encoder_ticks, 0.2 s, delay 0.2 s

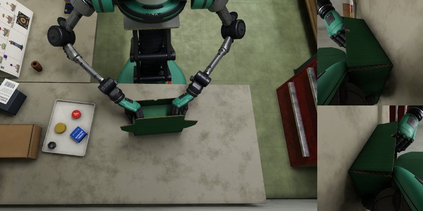R joints 28 49 -43 110 54 -34 -65, 519 -117 21, 71 0 -71, 2 100 1, 5, tips 18 40 124, 21 59 123, 4 60 124, -12 60 121, -27 61 109. L joints 20 42 -34 112 48 -37 -68, 518 105 25, 74 0 -67, -3 100 -3, 4, tips 9 -38 122, 21 -56 124, 4 -57 123, -13 -58 121, -28 -59 109. Torso joints 236. Base. Camera 830 -54 1111, -33 5 -94, 8 100 3
2364,2605,1560,3300,2666,1659,1313,5,18,40,124,21,59,123,4,60,124,-12,60,121,-27,61,109,2273,2525,1656,3319,2595,1631,1280,4,9,-38,122,21,-56,124,4,-57,123,-13,-58,121,-28,-59,109,236,0,0,2048

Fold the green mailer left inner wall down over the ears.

2359,2608,1534,3263,2715,1733,1220,0,18,64,113,21,54,121,4,57,122,-12,58,121,-27,61,109,2267,2519,1638,3287,2595,1660,1249,0,18,-57,115,20,-48,121,4,-54,122,-12,-55,120,-27,-57,108,233,0,0,2048
